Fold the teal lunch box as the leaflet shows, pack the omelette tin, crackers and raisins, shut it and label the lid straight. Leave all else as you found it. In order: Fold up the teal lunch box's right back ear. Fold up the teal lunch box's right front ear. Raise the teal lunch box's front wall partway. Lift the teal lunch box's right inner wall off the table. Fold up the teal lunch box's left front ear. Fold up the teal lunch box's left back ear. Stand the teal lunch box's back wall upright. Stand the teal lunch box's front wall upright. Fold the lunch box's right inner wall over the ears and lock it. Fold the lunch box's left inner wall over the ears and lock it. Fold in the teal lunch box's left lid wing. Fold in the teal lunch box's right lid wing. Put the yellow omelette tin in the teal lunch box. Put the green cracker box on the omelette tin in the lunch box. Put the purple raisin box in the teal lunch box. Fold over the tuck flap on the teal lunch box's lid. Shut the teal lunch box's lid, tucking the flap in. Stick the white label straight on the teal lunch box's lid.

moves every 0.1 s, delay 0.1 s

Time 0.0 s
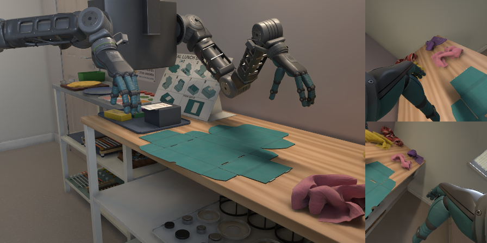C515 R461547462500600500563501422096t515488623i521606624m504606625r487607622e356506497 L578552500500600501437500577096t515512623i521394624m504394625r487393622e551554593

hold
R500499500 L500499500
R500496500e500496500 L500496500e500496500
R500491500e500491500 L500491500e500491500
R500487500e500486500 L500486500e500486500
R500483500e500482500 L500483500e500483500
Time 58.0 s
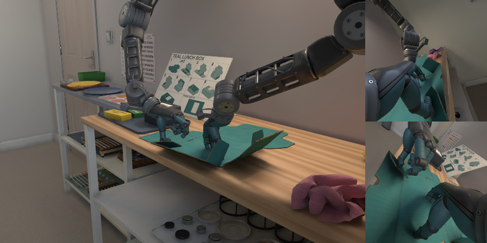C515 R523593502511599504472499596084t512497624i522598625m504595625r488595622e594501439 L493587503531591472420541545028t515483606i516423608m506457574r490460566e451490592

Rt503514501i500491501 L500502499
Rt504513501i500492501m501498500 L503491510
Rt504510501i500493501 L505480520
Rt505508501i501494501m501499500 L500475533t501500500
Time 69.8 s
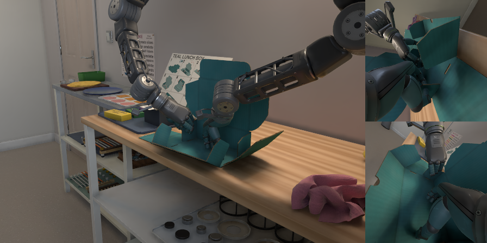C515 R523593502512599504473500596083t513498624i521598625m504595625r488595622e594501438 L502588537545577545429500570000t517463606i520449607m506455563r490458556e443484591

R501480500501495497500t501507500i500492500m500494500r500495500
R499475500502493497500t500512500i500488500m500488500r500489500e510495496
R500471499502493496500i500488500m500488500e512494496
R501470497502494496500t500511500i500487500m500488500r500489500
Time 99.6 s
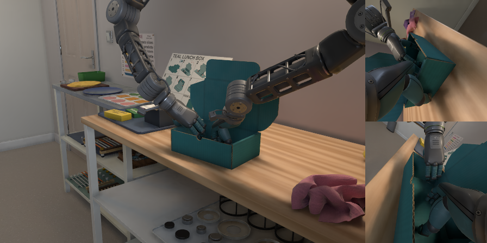C515 R529593499511599505468499595067t510507624i520590625m504589625r488590622e598497433 L506590530535581547425493566023t515469623i521428625m504432625r488433622e442486584

L499501503502500497500t501490497i499509498m500507498
Lt502489497i499510498
Lt502488497i499511498m500508498r500502500
Lt502487496i500511497
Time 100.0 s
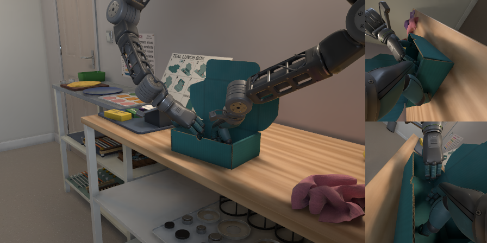C515 R529593499511599505468499595067t510507624i520591625m504589625r488590622e598497433 L506590530537579549425495566021t515467623i521429625m504433625r488435622e443487583

Lt502486496i500512497m501509497
Lt502484495i500513497m501509497
Lt502483495m501509497
Lt502482494i499514497m500510497
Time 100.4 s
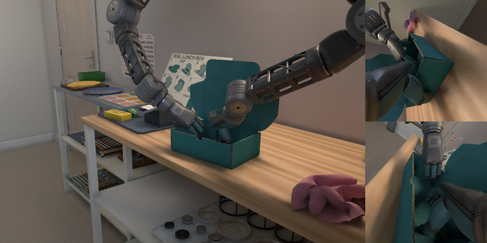C515 R529593499511599505468499595067t510507624i520590625m504589625r488590622e598497433 L506590530537579549425495566020t515467623i521430625m504433625r488436622e443487583

hold
Lt502480493i499515496m500511496
Lt503478492i499517495m501512495r500502500
Lt503477491m501512495
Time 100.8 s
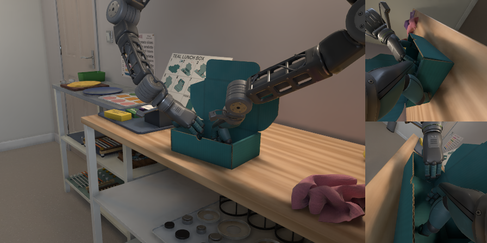C515 R529593499511599505468499595067t510507624i520590625m504589625r488590622e598497433 L506590530537579549425495566018t515466623i521431625m504434625r488436622e443487583

hold
Lt503477490i500514495m500511496
Lt503477490i500513496m500510496r500501500
Lt503477490m500509496
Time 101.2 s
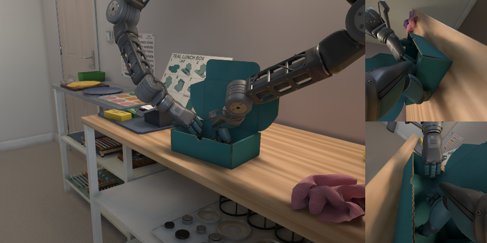C515 R529593499511599505468499595068t510506624i520590625m504589625r488590622e598497433 L505590531537579549425494566006t515461621i521440623m504440623r488438622e443487584

Lt503478490i500510497m500509496r500502500
Lt503476489i500511496m500510496
Lt504474488i499512496r500502500
Lt504473487m501511496r500502500
Lt504471486i499513495m501512495
hold
Lr500506497
hold
L504501498501500498500
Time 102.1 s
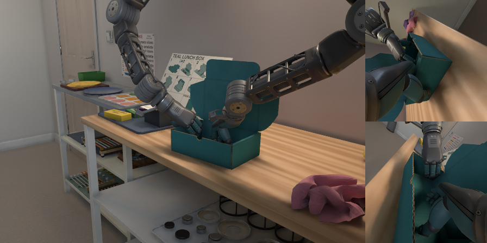C515 R529593499511599505468499595068t510506624i520590625m504589625r488590622e598497433 L505590531537579549425494566004t515460622i520441623m504442624r488442621e442487584

L502503498506501494500
L501505498510501490500
L502506498509500491500
L502505498507500493500
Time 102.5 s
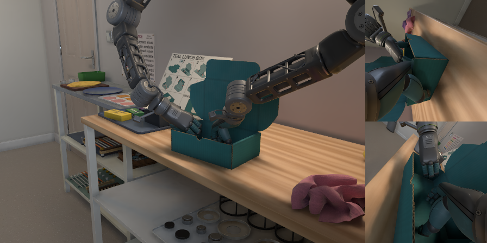C515 R529593499511599505468499595068t510506624i520590625m504589625r488590622e598497433 L505590531544571556425494566004t514460622i520442623m504442624r487442621e443488581

L502506499506501494500t505469483i500514494m501509495
L502507499506501494500
L501508499507501493500
L501509499509502492500
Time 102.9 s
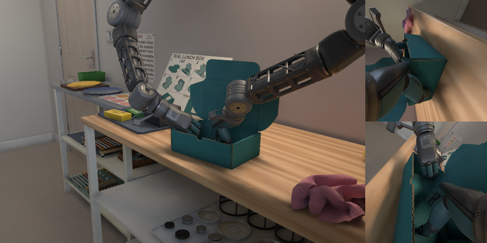C515 R529593499511599505468499595068t510505624i520589625m504589625r488590622e598497433 L505590531546567558425494565004t515461622i520442623m505442624r487443621e444490578

hold
L501509499508502493500m500509496
hold
hold
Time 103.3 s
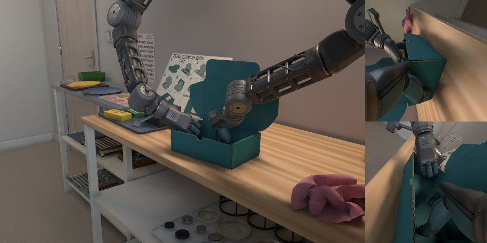C515 R529593499511599505468499595068t510505624i520589625m504589625r488590622e598497433 L505590531546566560424494565004t514462623i520443623m504443624r487443621e445490577

L502506501503502498500t504475489i500510496m500506497r500503499
L502504501498502502500t501491497i500503499m500502499r500501500
L503501502494501505500t501501500i500499500m500499500r500499500
L504497502492501506500t501503500i500497500m500497500r500497500
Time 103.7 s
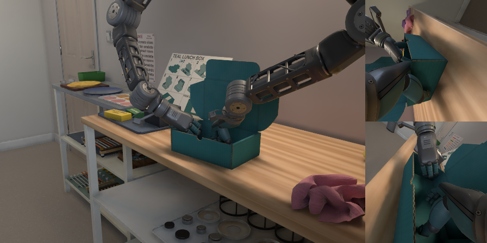C515 R529593499511599505468499595068t510506624i520589625m504589625r488590622e598497433 L505591530543571556425494566005t513462623i521442623m504442624r487443621e444489579

L502487503494500504500t501505500i500495500m500495500r500495500
L499476503497500500500t501512501i500488501m500489500r500489500
L494465502495499498500t501512501m500491500r500490501
L493458504492497497500t501508501i500496501m500494501
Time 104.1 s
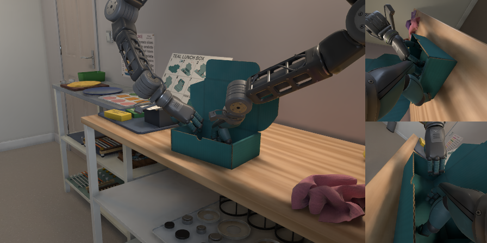C515 R529593499511599505468499595068t510507624i520590625m504589625r488590622e598497433 L504584531539578549425496566022t515471623i521433624m504434624r487435621e441485585

L491456507490496497500i500500501
L488459511490495497500
L481469520490495496500
L473481529489496496500
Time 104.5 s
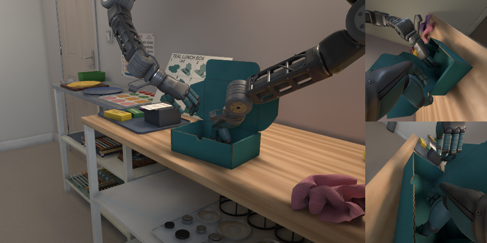C515 R529593499511599505468499595068t510507624i520590625m504589625r488590622e598497433 L500567534539582541421508561031t515476624i521431625m504430625r487430622e436473595

L469490535489496496500
L472494537490496497500
L486498539490496497500
L503500541489495497500
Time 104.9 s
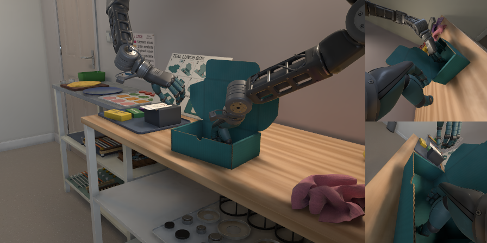C515 R529593499511599505468499595068t510507624i520590625m504589625r488590622e598497433 L488562548542586530418521554031t515476624i521431625m504431625r487430622e435461607

L520502539489495497500
L530503532490495497500
L536504517490496497500
L536504501489496497500
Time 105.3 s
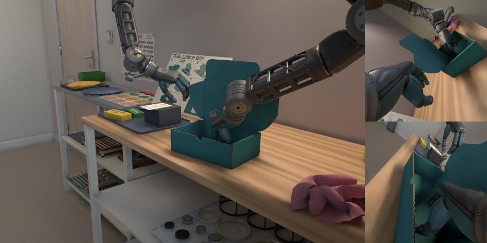C515 R529593499511599505468499595068t510507624i520590625m504589625r488590622e598497433 L497563563544588520416532544030t515476624i521431625m504431625r487430622e438455614

L530504489489495497500
L521503484490494497500
L504502479495491497500
L489501475501487497500
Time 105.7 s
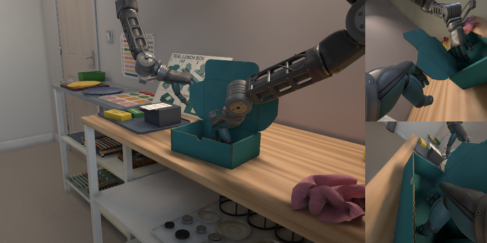C515 R529593499511599505468499595068t510506624i520590625m504589625r488590622e598497433 L508565558547588510415542533030t515476624i521431625m504431625r487430622e440461613

L479502472504484497500
L480502472505484497500
L485503470505484497500i501499500
L491502467505484497500
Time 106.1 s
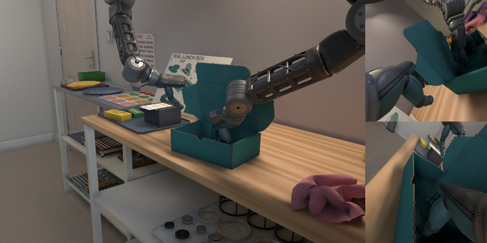C515 R529593499511599505468499595068t510506624i520590625m504589625r488590622e598497433 L501565548547585524412544516030t515476624i521431625m504431625r487430622e437469603

L500502466505484497500e499528456
L508501467505484497500e503527454
L517500470505483498500e505525453
L523500474505483498500
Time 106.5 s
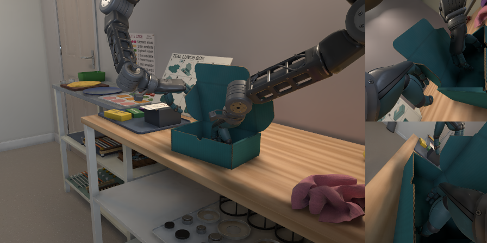C515 R529593499511599505468499595068t510506624i520590625m504589625r488590622e598497433 L501566536543581540412548498030t515476624i521431625m504431625r487430622e436479586

L528501482505484498500
L529501490505484497500
L529502496505484497500
L527503500505484498500
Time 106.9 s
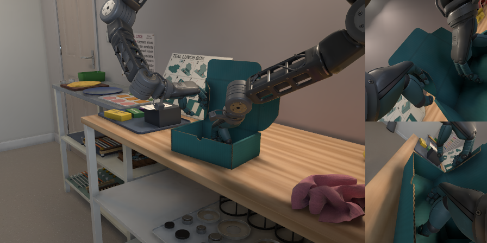C515 R529593499511599505468499595068t510506624i520590625m504589625r488590622e598497433 L511566530535576554417552481030t515476624i521431625m504432625r487430622e441488568

L521504503505484498500
L516504503504485497500m500497500
L509503502503490498500i499500500m500497501
Lm500496501
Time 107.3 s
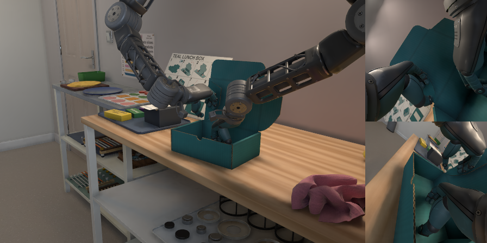C515 R529593499511599505468499595068t510506624i520590625m504589625r488590622e598497433 L518567531525571565425557467030t515476624i522430625m504432625r487430622e447493555

hold
L500500501499501501500
L494499497498503502500
L487498492497506502500
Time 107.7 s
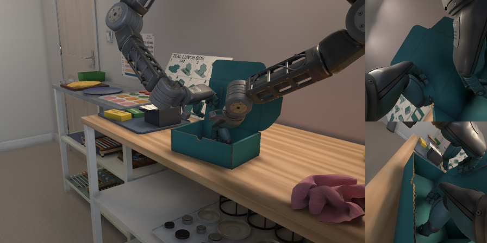C515 R529593499511599505468499595068t510507624i520590625m504589625r488590622e598497433 L518567531524572565425556466031t515476624i521430625m504431625r487430622e448494554

L481498485497508503500
L479498481496508503500
L479499479496507503500
L480500479496507503500m500501500
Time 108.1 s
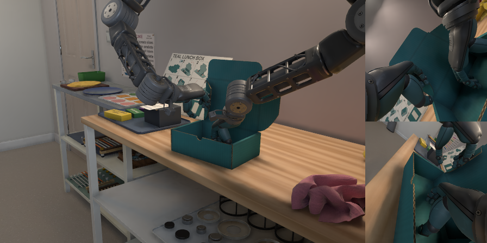C515 R529593499511599505468499595068t510506624i520590625m504589625r488590622e598497433 L511566524528576559419552472031t515476624i521430625m504429626r487430622e444491556

L482500481496508504500
L485500485496508503500
L492500491498505502500m500501500
hold
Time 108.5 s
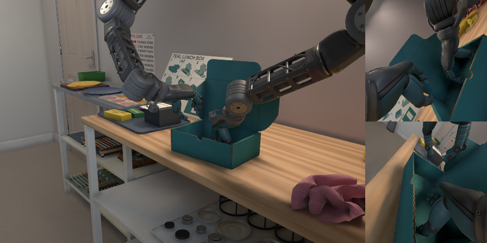C515 R529593499511599505468499595068t510506624i520590625m504589625r488590622e598497433 L504566516530580552414547478031t515476624i521430625m504430626r487430622e441489557

hold
L500500501
hold
hold
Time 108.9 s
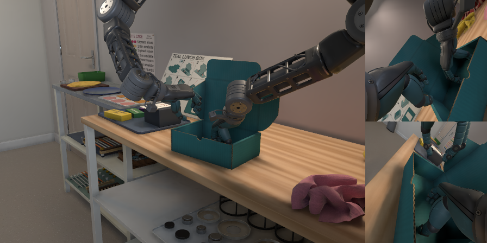C515 R529593499511599505468499595068t510507624i520590625m504589625r488590622e598497433 L504566516530580552414546478031t515476624i521430625m504431626r487430622e441488557

R509502496t505499500 Lt500506500i500493500m500493500r500493500
R509487496t505498501i501500501m500501501r500501500 Lt500510500i500490500m500490500r500490500
R506475498t502496500i500500501m500503500r500502500
R501467499t500496500i500503500m500503500r500503500e511490491 L501500500499501501500t500505500i500496500
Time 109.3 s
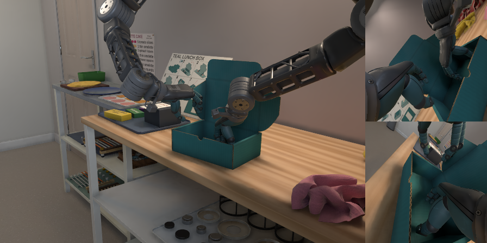C515 R532590498513599504468500595069t515505624i521590625m504589626r488590622e600496431 L504566516530580552414546478045t515483624i521423625m504423626r487423622e441488557

R502460498503499500500t500497500m500503500e514486488 L506502500496506506500t500512500i500489500m500489500r500488500
R504454496506498500500e516481483 L513505499494511511500
R509453493507498501500e519476480 L517508498492514513500t500508500
R515458488507498501500t500506500i500494500m500494500r500495500 L519512497491514513500
